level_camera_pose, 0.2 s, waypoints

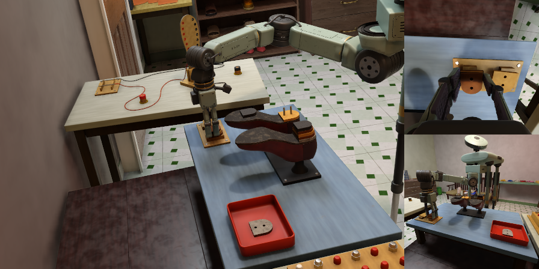R -69 708 1326, 0 100 0, -20 0 98, 48. Base. Camera 757, -7 48 87, 99 13 0
R483677581500600500480500598048 B500500500

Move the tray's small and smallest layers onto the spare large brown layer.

R483677581500600500480500598060
